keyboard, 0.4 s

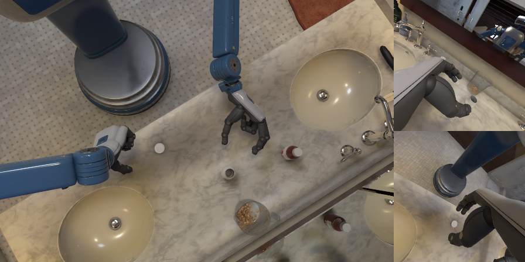R -246 1041 12, 31 90 -30, -30 39 87, 77, tips 21 17 177, 34 115 178, 9 116 178, -14 57 94, -30 55 85. L 156 1089 56, -23 44 -87, -97 0 26, 89, tips 21 -11 176, 33 -122 178, 9 -122 177, -14 -57 93, -31 -56 84. Camera 1247, 0 100 9, 100 0 0

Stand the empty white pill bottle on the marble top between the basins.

L> r1 w1
